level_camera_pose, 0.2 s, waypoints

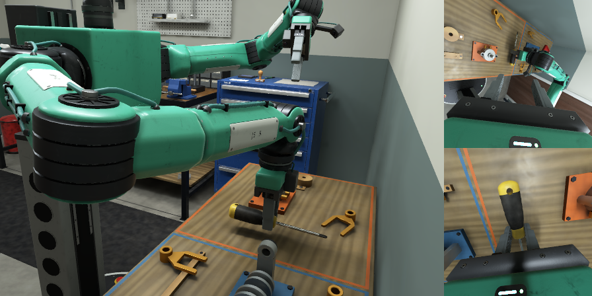R 112 356 606, 0 100 0, 38 0 93, 26. L 186 69 845, -20 71 -67, -21 -70 -68, 58. Base. Camera 398, 1 32 95, 100 -4 0
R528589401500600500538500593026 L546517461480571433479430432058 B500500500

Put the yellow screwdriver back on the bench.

R528594402500600500538500592000 L547517461480571433479430432058
